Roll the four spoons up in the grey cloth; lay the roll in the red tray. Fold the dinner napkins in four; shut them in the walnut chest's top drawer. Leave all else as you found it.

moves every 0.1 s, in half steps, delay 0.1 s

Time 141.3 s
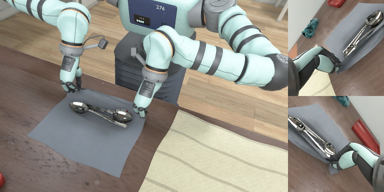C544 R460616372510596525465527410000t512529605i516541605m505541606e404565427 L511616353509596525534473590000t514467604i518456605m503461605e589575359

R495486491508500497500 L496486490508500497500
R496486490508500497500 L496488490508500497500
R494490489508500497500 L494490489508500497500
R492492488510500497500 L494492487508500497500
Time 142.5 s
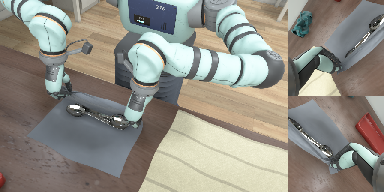C544 R456613363517588545468548418000t512529605i516541605m505541606e409564422 L507613344516588544531453583000t514466604i518456605m503461605e580573357

R494496487507500499500 L494498487508500497500
R496498490505500498500 L497498490505500498500
R498498495 L498496495503500499500
hold
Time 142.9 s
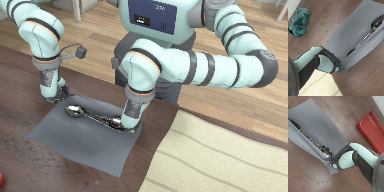C544 R455613359519585549469553421000t512529605i516541605m505541606e412565419 L505613340518585549530448580000t514466604i518456605m503461605e577572357

R499496502500500500500 L501496503500500500500
hold
hold
R500498500 L500498500
R499500497502500501500 L499500497503500499500
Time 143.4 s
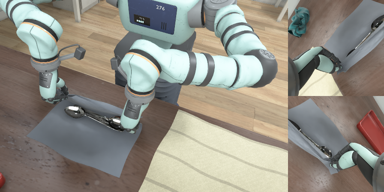C544 R454613359519585550469553421000t512529605i516541605m505541606e412565419 L505612340519585550530447579000t514466604i518456605m503461605e576572357

R497502497504500500500 L496502494
R496504494505500498500 L495504491505500498500
R497506492505500498500 L496504490505500498500
R496506490505500498500 L496504490505500498500
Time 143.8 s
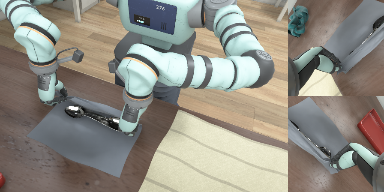C544 R454614358520583552470556423000t512529605i516541605m505541606e413566418 L504614339519583552529445578000t514466604i518456605m503461605e574573357

R496504490505500498500 L497506490505500498500
R496504490505500498500 L497506490505502498500
R495506491 L496506490504500500500
R495506491503500499500 L496506490504500500500
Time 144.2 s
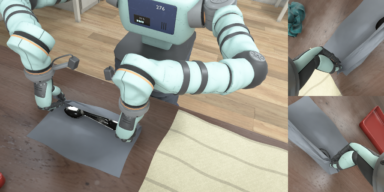C544 R453615355522580556471560426000t512529605i516541605m505541606e416567415 L503615336521580555529441575000t514466604i518456605m503461605e571574357

R497506492505500498500 L497506492503500497500
R497508492 L497508492503500499500
R496510494503500499500 L497510492503500499500
R498510495 L499510493
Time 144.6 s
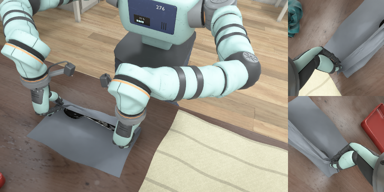C544 R452618353523578558471562427000t512529605i516541605m505541606e418569413 L502617333522578558528438573000t514466604i518456605m503461605e567575357

R498510495502500501500 L498508495501500498500
R498510495502500501500 L498510495503500499500
R497510497 L500510496
R498510499501500498500 L501510498
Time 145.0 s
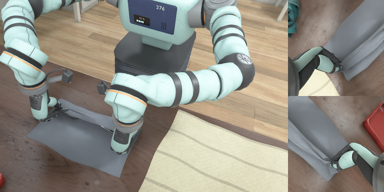C544 R451621351523577560471564429000t512529605i516541605m505541606e420571412 L502620332523577560527436572000t514466604i518456605m503461605e564577357

R499510502 L499510502
R500510504 L500510504
R502508505 L502506505
R503504503 L503504503
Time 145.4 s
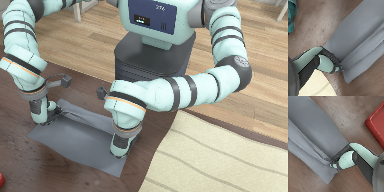C544 R451624351524576560472565429000t512529605i516541605m505541606e421572412 L501623331523577560527436572000t514466604i518456605m503461605e564578357

hold
hold
hold
Rt503518493i500491496m499494496 Lt501486495i499507497m501502498
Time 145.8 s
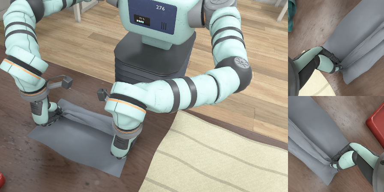C544 R451624351524576560472565429000t512529605i516541605m505542606e421573412 L502624331523577560527436572000t514466604i518456605m503461605e564579357

Rt502508497i501502500m499503499 L501494503t500497498i499499499m501494500
Rt501496499i502513501m499513500 Lt499508500i500490500m500485501
Rt501492499i502517500m500515500 Lt499513500i500488500m500485500
R499496502t501489500i501516499m500514499 Lt499514501i500488500m500486500
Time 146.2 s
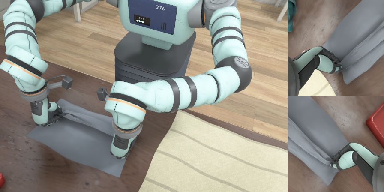C544 R451624351524576560472565429002t512530604i517544605m503546606e421573412 L502624331523577560527436572000t514466603i518453605m503455605e564579357

Rt500493501i500508500m500509500 Lt500508501i500494501m500493500
Rt500497500m500508500 Lm500495501
Rm500507501 Lm500496501
L500498500m500496501
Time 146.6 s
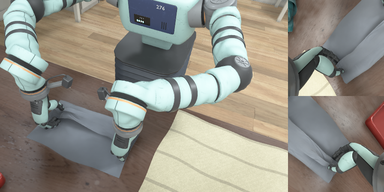C544 R451624351523577560472564429023t513521605i518557605m503555604e421573412 L502624331523577560527436572023t513479605i518443606m503444604e564579357

R499498502m500507502
R500496500 L500496500m500496502
R500496500m500508502 L500494500m500495502
R500496500m500507502 L500494500
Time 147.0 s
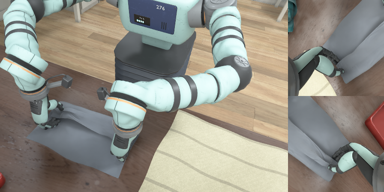C544 R451624351523577560472564429024t513521604i518558605m503557604e421573411 L502623331523577560527436572024t513479605i518443606m503442605e564579357

R500494500 L500494500
R498492499499500502500m500506502 L499492497m500498500
R497488497495500502500 L498488495495500502500
R497484492490500503500m500502501 L498484495492500503500m500502499e497506501
